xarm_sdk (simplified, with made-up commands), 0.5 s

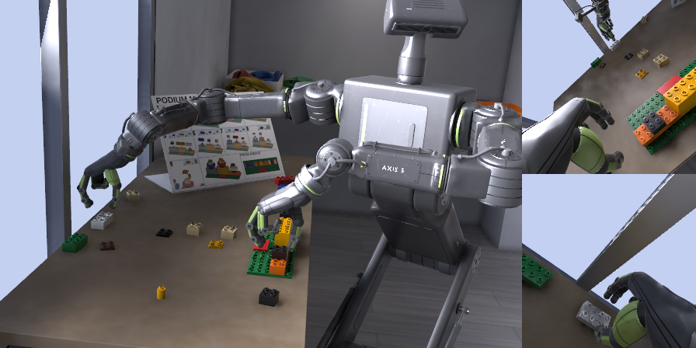R 500 -564 797, -1 0 -100, 49 -87 0, 45, tips 15 17 124, 23 76 125, 6 77 125, -10 41 66, -22 39 59. L 475 -64 831, -1 -1 -100, -37 93 -1, 45, tips 15 -17 124, 24 -76 125, 6 -77 125, -10 -41 66, -22 -39 60. Base. Camera 1439 547 1293, -79 -54 -27, -58 81 6
right.set_servo_cartesian([499.6, -563.9, 796.6, -179.9, 0.5, 29.1])
right.set_gripper_position(394)
right.move_thumb(15.2, 17.0, 124.3)
right.move_index(23.2, 76.2, 125.1)
right.move_middle(5.9, 76.9, 124.9)
right.move_ring(-10.1, 40.6, 66.4)
right.move_little(-21.7, 38.5, 59.4)
left.set_servo_cartesian([475.2, -63.9, 830.6, -179.7, -0.9, -158.2])
left.set_gripper_position(399)
left.move_thumb(15.0, -16.5, 124.1)
left.move_index(23.7, -76.2, 124.9)
left.move_middle(6.0, -76.9, 125.2)
left.move_ring(-9.6, -40.6, 65.6)
left.move_little(-21.6, -38.9, 59.5)
base.move(0.0, 0.0, 0.0)

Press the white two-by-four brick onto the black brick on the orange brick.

right.set_servo_cartesian([500.3, -564.2, 795.4, -180.2, 0.6, 28.9])
right.set_gripper_position(395)
right.move_thumb(14.5, 17.0, 124.3)
right.move_index(23.2, 76.0, 125.1)
right.move_little(-21.4, 38.6, 59.5)
left.set_servo_cartesian([546.0, -26.2, 823.2, -179.4, -0.4, -161.0])
left.set_gripper_position(398)
left.move_thumb(14.9, -16.5, 123.7)
left.move_index(23.7, -76.3, 124.8)
left.move_middle(6.0, -76.5, 124.8)
left.move_ring(-9.7, -40.2, 65.7)
left.move_little(-21.2, -39.1, 59.2)
base.move(0.0, -0.1, 0.0)
